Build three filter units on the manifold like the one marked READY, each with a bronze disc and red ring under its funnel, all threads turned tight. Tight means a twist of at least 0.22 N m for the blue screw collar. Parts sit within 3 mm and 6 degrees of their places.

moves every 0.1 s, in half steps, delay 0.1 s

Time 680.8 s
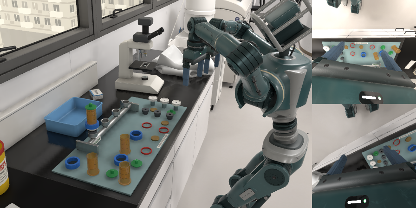C527 R575632609499600499445499417110e619595667 L542617535499600500445500416110e569571466

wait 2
R501502498496502500500
R501504494487504500500
R502504492477506502500e519514521
R501504489468508502500e528516528
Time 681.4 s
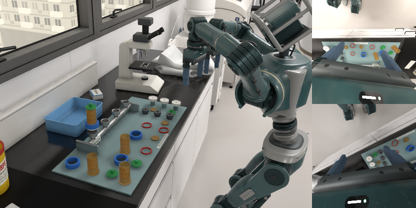C527 R575633607499599490443491419110e621597669 L541617535499600500445500416110e569571466

R500502487459512501500e535524533
R499496484452516502500e543530538
R497486485446522504500e552534540
R492478489439526505500e561542543
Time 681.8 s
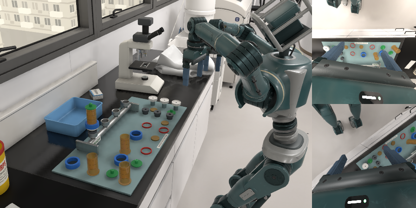C527 R575631604494590458434464434110e630603677 L541617535499600500445500416110e569571466

R487468498435532505500e572546544
R481456511431538507500e581544539
R476444526428544508500e590546535
R471438548428550508500e598542528
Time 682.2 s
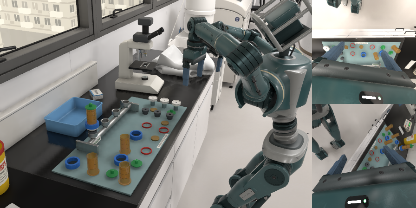C527 R571622606473558423425437479110e647613685 L541617535499600500445500416110e569571466

R467436573428558508500e606538521
R466438597430564509500e606538512
R471444622435568509500e611532503
R480456645438570507500e609524493
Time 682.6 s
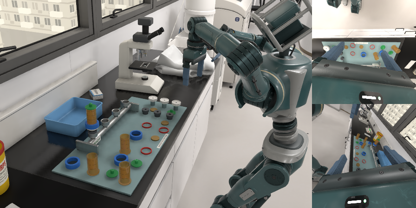C527 R566610623439520423432437538110e664619688 L542617535499600500445500416110e569571466

R492468665441574506500e609518484
R509484675446576504500e606510478
R528498678454576501500
R543508675460574500500
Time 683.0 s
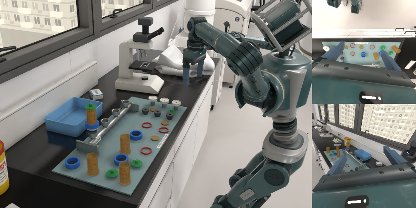C527 R567605663405491471476466591110e693622683 L542617535499600500445500416110e569572466

R558518667462570499500
R570526653468566497500
R577532631473562495500
R580532612479556494500
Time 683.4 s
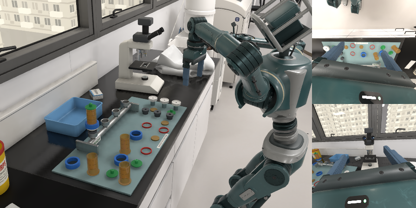C527 R579609692402491517518488598110e706621677 L542617535499600500445500416110e569572466

R575528590484546496500
R566524572487538495500
R554520552488530496500
R538514535493522496500
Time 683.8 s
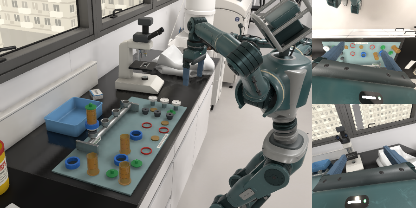C527 R596615711414499550550499586110e717617669 L542617535499600500445500416110e569572466

R522508518496512498500
hold
hold
hold
B503502499
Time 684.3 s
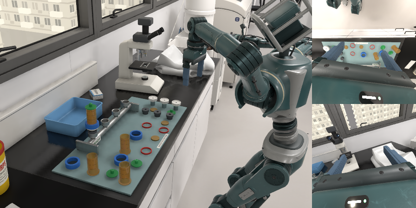C527 R599617714416500555555500584110e718616668 L541617535499600500445499416110e569572466

B510508498
B520516496
B529524494
B536529492
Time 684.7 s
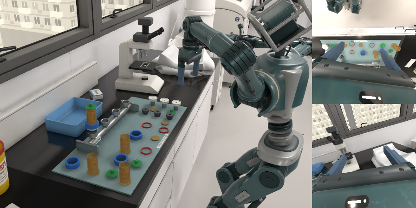C527 R593616713417500555555500583110e713616667 L535617535499600500445499417110e564571466

B539531492
B539531492
B535528493
B529523494
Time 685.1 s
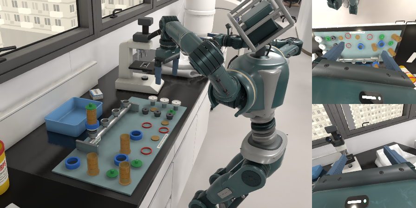C527 R576617713418500557557500582110e695616663 L513617536499600500443499418110e541571466

B520516496
B511509497
hold
hold
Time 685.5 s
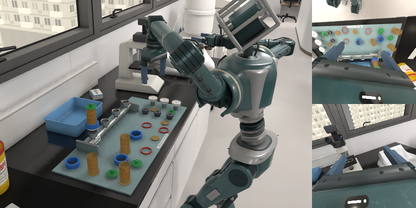C527 R567617713419500558558500581110e685616662 L502618536500600500442500419110e527572466

hold
hold
hold
hold
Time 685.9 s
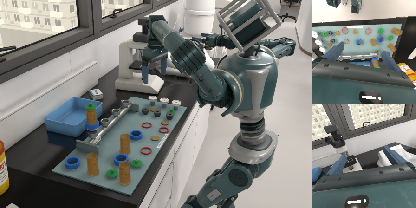C527 R568616713419500558558500581110e685616661 L503617536499600500442499419110e528572466

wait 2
L497500496502498501500
L495500493503494499500
L493498487505492498500
L492498485508488497500e506518479
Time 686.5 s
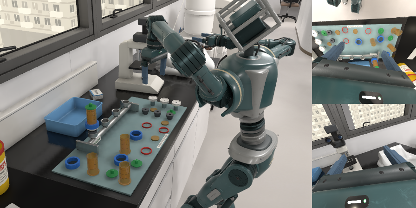C527 R568616713419500558558500581110e685616661 L502617535500600501444501417110e528573464

L489500481511484497500e509522473
L487500478513482497500e507530470
L486502475513482496500e504538466
L486506475514480494500e504544466
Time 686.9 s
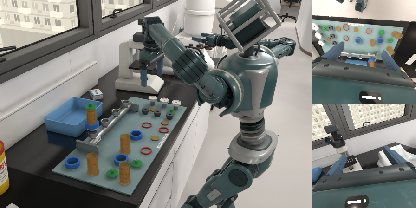C527 R568616713419500558558500581110e685616661 L500617532501600508453508412110e529578460

L483510476518478491500e501552467
L484514478519480489500
L487516482518480487500
L488520489518482487500
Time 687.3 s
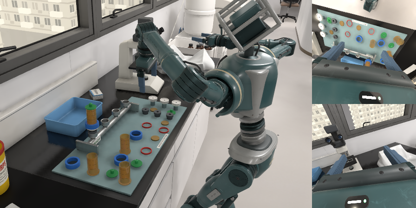C527 R568616712419500558558500581110e685616661 L497620526506597524469524408110e528593451

L488522496519484485500e481570484
L488526505517486484500e473574491
L490526515515490483500e469568500
L494526526514494482500e461566510
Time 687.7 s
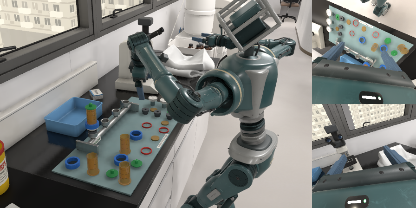C527 R568616712419500558558500581110e685616661 L494625526514592538484540410110e523608449

L497524537512496481500e454564519
L500522545508500484500
L502518553505502485500e446550540
L508514560502506487500
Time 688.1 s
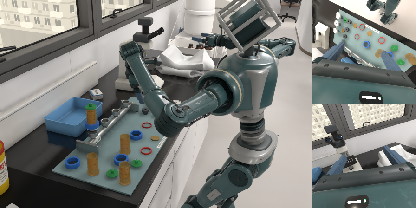C527 R568616712419500558558500581110e685616661 L494630533523587544490547412110e516618452

L512510565498508490500e432544566
Re501508498 L515506568494510495500e449496555
Re501504498 L517498567490510497500e454472555
L521496565488510501500e453474561
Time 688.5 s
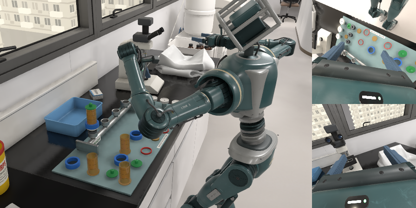C527 R568617713419500558558500581110e685616661 L496632547532585542489547412110e503625465

Re498498499 L521498560486508506500e457476566
L522494554484508510500e465464565
L523492548481506511500e470460563
L518492543482504513500e477452562
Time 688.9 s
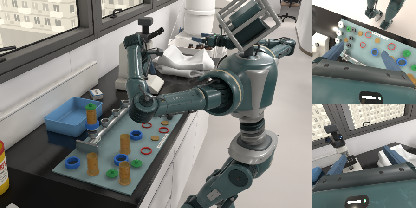C527 R568616713419500558558500581110e685616661 L501631561531591528481535408110e492616482

L517494538483502516500e485448555
L515494532482502518500e491446549
L511494526482500518500e496446547
L507492522484498519500e501448538
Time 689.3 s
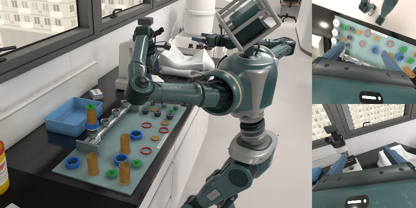C527 R568616713419500558558500581110e685616661 L504629568521596516476521405110e490608491

L505492516486498518500e504454531
L503494511487498516500e506458528
L502496510490496515500e508464524
L501494507492496512500e507470517
